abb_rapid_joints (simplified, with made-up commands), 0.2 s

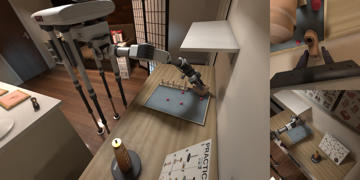R joints 0 97 -123 82 -129 54 -80, 858 341 76, 68 9 -73, -13 99 0, 44. Torso joints 666. Base. Camera 1012 -512 680, -57 56 -60, 76 63 -14
MoveAbsJ [0.3,97.2,-123.4,82.5,-129.2,53.6,-80.0], v10, fine, tool0;
g_MoveTo 43.6;
Set_torso [665.9];
Set_base [0.0,0.0,0.0];

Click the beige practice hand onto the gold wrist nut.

MoveAbsJ [0.2,97.1,-123.5,82.3,-128.9,53.6,-80.3], v10, fine, tool0;
Set_base [-0.1,-0.1,0.0];
